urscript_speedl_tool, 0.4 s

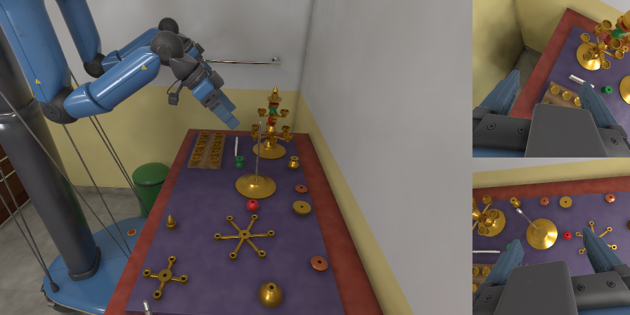R -8 276 650, 66 74 7, 10 0 -100, 94. L -107 282 1115, 65 74 17, 25 0 -97, 94. Base. Camera 596, 1 54 84, 100 -2 0

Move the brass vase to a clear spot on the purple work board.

speedl(in_tool([0.000, 0.000, 0.000, 0.00, 0.00, 0.00]), a=5) # right
rq_move(0) # right
speedl(in_tool([0.000, 0.000, 0.000, 0.00, 0.00, 0.00]), a=5) # left
rq_move(0) # left
set_base([0.004, -0.009, -0.033])
